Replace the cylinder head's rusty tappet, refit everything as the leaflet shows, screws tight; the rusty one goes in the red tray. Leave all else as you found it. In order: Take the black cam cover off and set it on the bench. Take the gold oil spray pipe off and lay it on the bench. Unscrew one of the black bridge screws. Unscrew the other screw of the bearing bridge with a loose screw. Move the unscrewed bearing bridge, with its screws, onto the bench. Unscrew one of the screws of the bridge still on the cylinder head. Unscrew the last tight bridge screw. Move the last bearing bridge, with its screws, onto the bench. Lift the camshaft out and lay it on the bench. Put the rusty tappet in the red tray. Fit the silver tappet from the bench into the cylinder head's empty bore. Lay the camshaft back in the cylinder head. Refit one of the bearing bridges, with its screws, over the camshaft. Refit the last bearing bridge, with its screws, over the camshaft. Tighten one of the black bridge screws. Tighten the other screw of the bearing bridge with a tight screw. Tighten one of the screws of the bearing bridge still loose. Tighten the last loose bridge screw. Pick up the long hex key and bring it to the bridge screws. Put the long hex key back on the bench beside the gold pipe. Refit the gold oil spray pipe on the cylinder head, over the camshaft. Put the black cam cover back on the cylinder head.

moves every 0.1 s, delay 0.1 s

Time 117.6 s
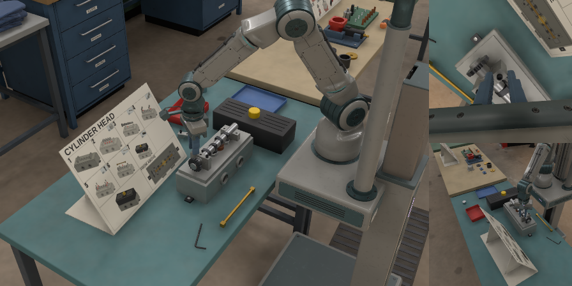C538 R487748563500600500464500593022e557632553

R502499499500450500500
R501499501500442500500
R501499501500441500500
R501499501500441500500
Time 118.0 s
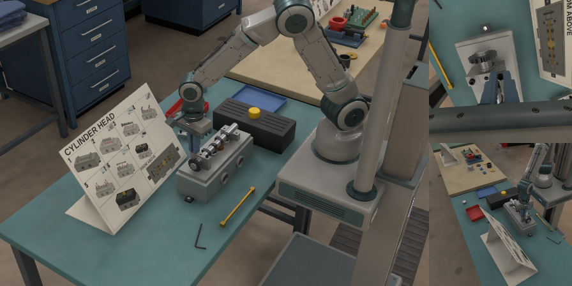C538 R487748562500600500418500557009e556631557

R501499501499441501500
R501499501499442501500
R501499501500442500500
R501499501500441500500
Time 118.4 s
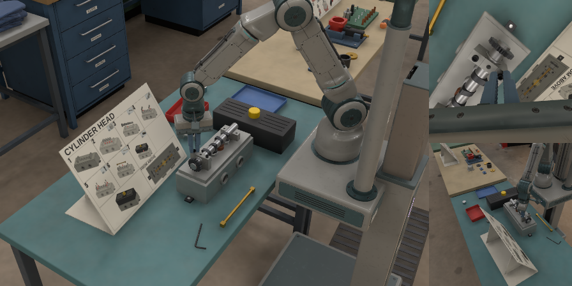C538 R487748562500600499404500472008e556631564

R501499501500441501500
R501499501500442501500
R501499501500442500500
R501499501500441500500
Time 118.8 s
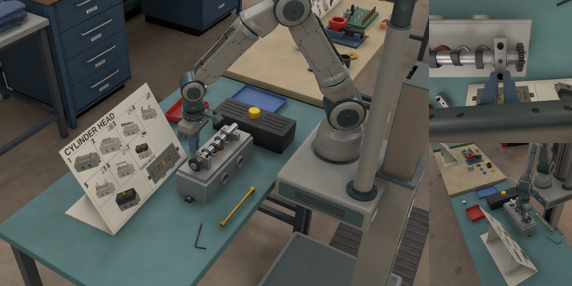C538 R487748562500600500462500408008e556631570

R501499501500441501500
R501499501500441501500
R501499501500442501500
R501499501500442501500
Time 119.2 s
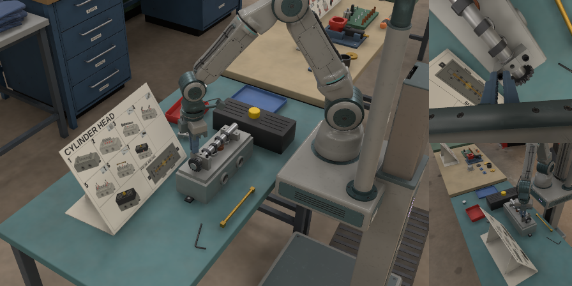C538 R487748562500600500548500412008e555631576

R501499501500441501500
R501499501500441500500
R501498501500441501500
R501498501500441501500e489512523
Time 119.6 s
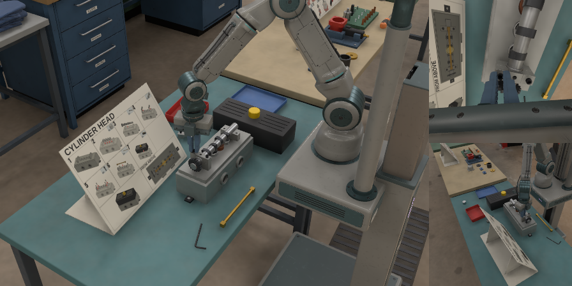C538 R487748562501600500598499482008e555633584

R500498501500442501500
R500498501500442501500
R500498501500450501500
R500498501500491501500
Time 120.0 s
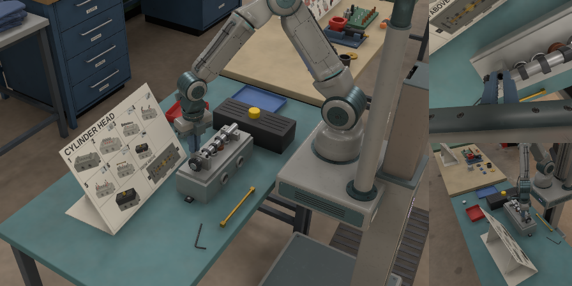C538 R487748562501600500576500565008e553636593

R501499501500535501514
R501499501501555500500
R501499500500559500500
R502500500500559500500
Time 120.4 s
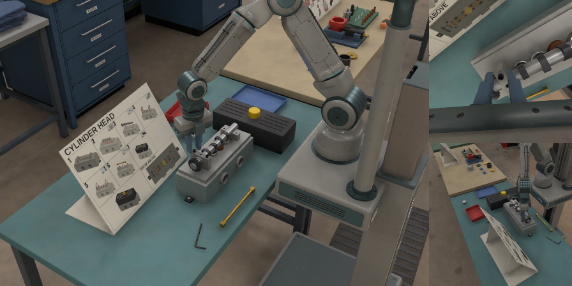C538 R487748562500600500591500542022e554635590

R503500500500559500500
R502500500500559500500
R502500500500559500500
R502499500500559500500
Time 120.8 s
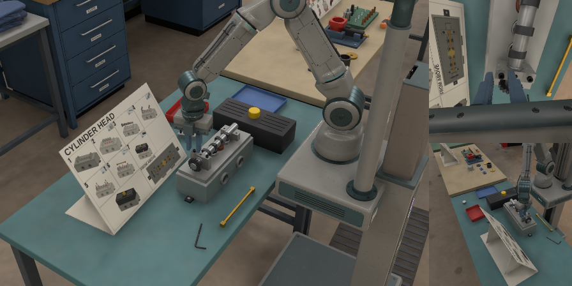C538 R487748562500600500589500455022e555632582

R502499500500558500500
R502499500500558500500
R501500501500559500500
R502500501500559500500
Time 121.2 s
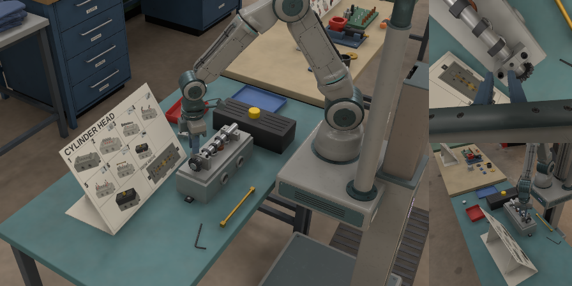C538 R487747562500600500522500402022e556631574

R502500500500558500500
R502500500500558500500
R502501500500559500500
R502501500500559500500
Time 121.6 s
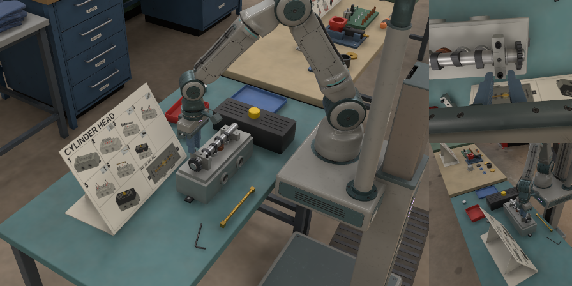C538 R487747562500600500438500422022e557630568

R502500500500558500500
R501500501500558500500
R501501501500559500500
R502501500500559500500
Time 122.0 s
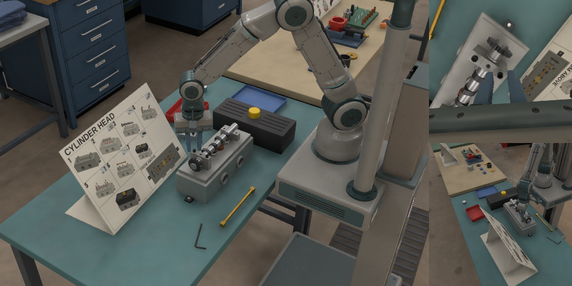C538 R487747562500600500400500500022e557631562

R502501500500558501500
R502502500500558501500
R502502500500555500500
R502501500500534500500
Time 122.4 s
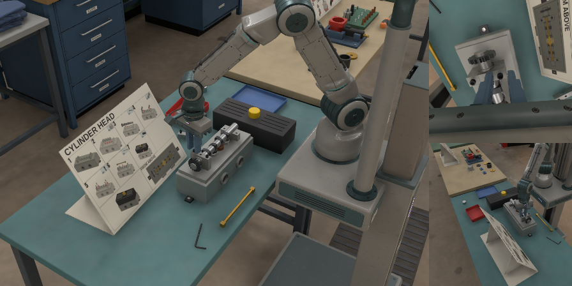C538 R487747562500600500437500577022e557631556

R501500500500512500500
hold
hold
R502501501500475500478
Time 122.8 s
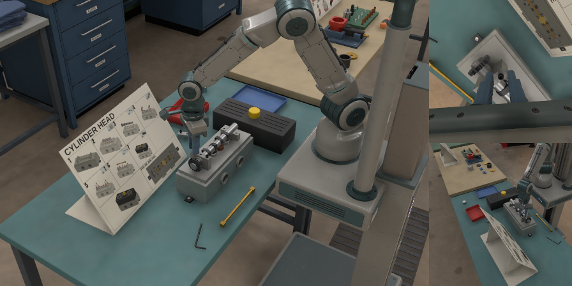C538 R487747562500600499464501593022e557632553

R502500501500450500500
R502500501500441501500
R501500501500441501500
R501499501500442500500
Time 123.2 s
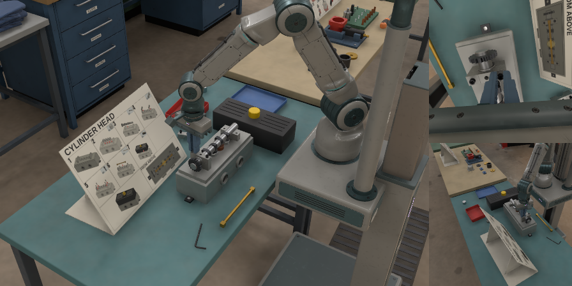C538 R487748562500600500418500557009e557631558

R501499501500442500500
R501499501500441500500
R501499501500441500500
R501499501500441501500
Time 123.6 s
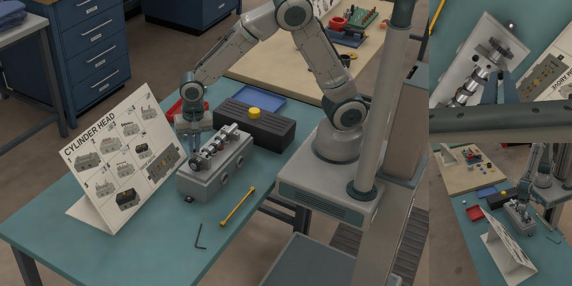C538 R487748562500600500404500472009e556631564

R501499501500441501500
R501499501500441500500
R501499501500442500500
R501499501500442500500
